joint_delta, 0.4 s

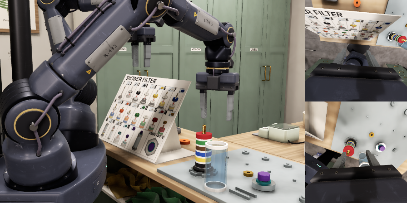R joints -24 51 19 70 -31 76 -13, 493 62 185, 0 0 -100, 89 -45 0, 62. L joints -19 -18 -11 108 -23 93 44, 269 300 323, 0 0 -100, 58 -81 0, 62. Torso joints 592. Base. Camera 324 -890 365, -1 99 -15, 100 1 0

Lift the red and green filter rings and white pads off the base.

R489507470615495386682500 L500501500500500499500500 B500500500
